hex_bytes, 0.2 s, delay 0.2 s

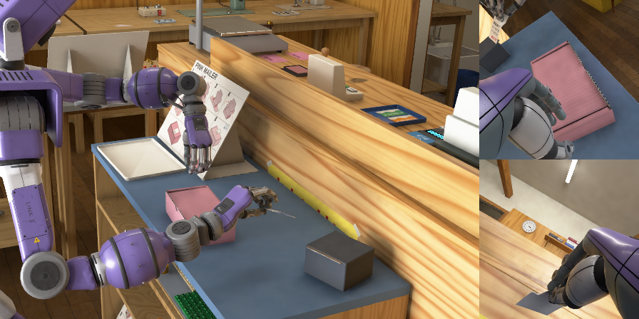R 71 710 1471, 74 41 53, 33 -91 24, 0, tips 14 39 125, 21 48 124, 4 55 125, -13 74 122. L -115 747 1799, -14 99 9, -41 -14 90, 29, tips 15 -25 124, 21 -69 125, 4 -69 125, -13 -70 121. Base. Camera 1670, 1 37 93, 100 -3 0

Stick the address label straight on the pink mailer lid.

A407E77AA7F477483CFFF8008008008008008008008008008008008007E77567FD7FD7F380CB1B800800800800800800800800800800800800800800800
